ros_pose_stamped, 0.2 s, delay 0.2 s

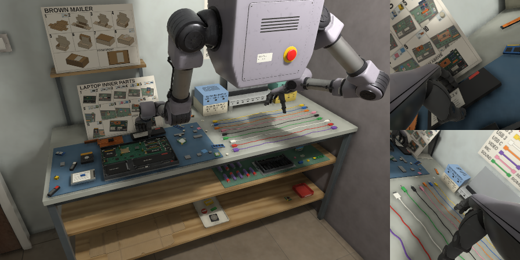R 320 -370 173, 0 0 -100, 97 25 0, 96, tips 15 -12 123, 26 105 124, 5 106 125, -16 106 122, -40 102 103. L 559 273 22, 0 -1 -100, -100 -5 0, 48, tips 15 -15 124, 23 -78 125, 5 -78 126, -14 -78 121, -33 -73 109. Base. Camera -734 506 814, 80 -32 -52, -37 -93 0
right_pose: {position: {x: 0.3199, y: -0.3702, z: 0.1726}, orientation: {x: 0.614, y: 0.789, z: 0.001, w: 0.000}}
right_gripper: {position: 0.0960}
right_thumb: {thumb_x: 0.0150, thumb_y: -0.0120, thumb_z: 0.1231}
right_index: {index_x: 0.0259, index_y: 0.1055, index_z: 0.1244}
right_middle: {middle_x: 0.0050, middle_y: 0.1063, middle_z: 0.1253}
right_ring: {ring_x: -0.0161, ring_y: 0.1062, ring_z: 0.1217}
right_little: {little_x: -0.0397, little_y: 0.1020, little_z: 0.1032}
left_pose: {position: {x: 0.5593, y: 0.2735, z: 0.0222}, orientation: {x: 0.724, y: -0.689, z: 0.002, w: 0.002}}
left_gripper: {position: 0.0483}
left_thumb: {thumb_x: 0.0150, thumb_y: -0.0146, thumb_z: 0.1244}
left_index: {index_x: 0.0233, index_y: -0.0777, index_z: 0.1253}
left_middle: {middle_x: 0.0050, middle_y: -0.0782, middle_z: 0.1256}
left_ring: {ring_x: -0.0136, ring_y: -0.0785, ring_z: 0.1214}
left_little: {little_x: -0.0334, little_y: -0.0725, little_z: 0.1094}
base: {forward: 0.0000, left: 0.0000, turn_left: 0.000}

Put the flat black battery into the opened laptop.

right_thumb: {thumb_x: 0.0150, thumb_y: -0.0119, thumb_z: 0.1231}
right_index: {index_x: 0.0259, index_y: 0.1054, index_z: 0.1244}
right_middle: {middle_x: 0.0050, middle_y: 0.1062, middle_z: 0.1253}
right_ring: {ring_x: -0.0161, ring_y: 0.1062, ring_z: 0.1218}
left_pose: {position: {x: 0.5600, y: 0.2728, z: 0.0584}, orientation: {x: 0.724, y: -0.689, z: 0.002, w: 0.001}}
left_gripper: {position: 0.0335}
left_thumb: {thumb_x: 0.0172, thumb_y: -0.0441, thumb_z: 0.1182}
left_index: {index_x: 0.0223, index_y: -0.0622, index_z: 0.1222}
left_middle: {middle_x: 0.0050, middle_y: -0.0686, middle_z: 0.1236}
left_ring: {ring_x: -0.0136, ring_y: -0.0747, ring_z: 0.1208}
left_little: {little_x: -0.0337, little_y: -0.0719, little_z: 0.1094}
